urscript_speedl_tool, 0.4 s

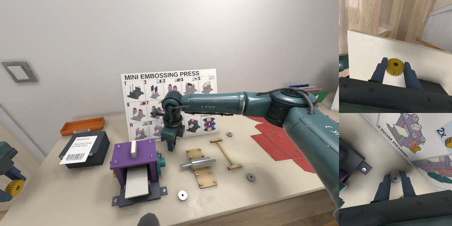R 11 411 352, 0 100 0, 36 0 93, 24. L -422 355 159, 0 100 1, -19 -1 98, 37. Base. Head -8 35. Camera 1305, 0 57 82, 100 0 0

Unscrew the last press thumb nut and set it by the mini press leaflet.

speedl(in_tool([0.000, 0.001, 0.002, 0.00, 0.00, 0.01]), a=5) # right
rq_move(175) # right
speedl(in_tool([0.000, 0.000, 0.000, 0.00, 0.00, 0.00]), a=5) # left
rq_move(254) # left
set_base([0.000, 0.000, 0.000])
set_head([0.00, 0.00])
